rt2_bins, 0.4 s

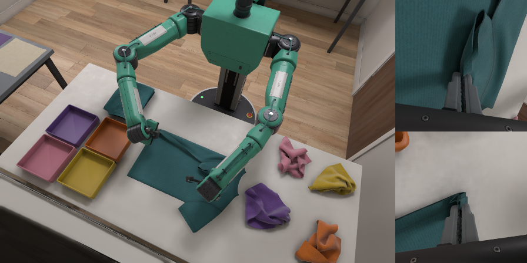R 610 -180 26, -58 -1 -82, -82 0 58, 3. L 703 175 26, -57 -1 -82, -82 -1 57, 3. Base. Camera 1080 212 1049, -47 -18 -86, -41 91 4

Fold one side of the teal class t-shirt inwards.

0 129 129 131 130 105 128 199 128 128 131 128 105 128 199 128 128 128
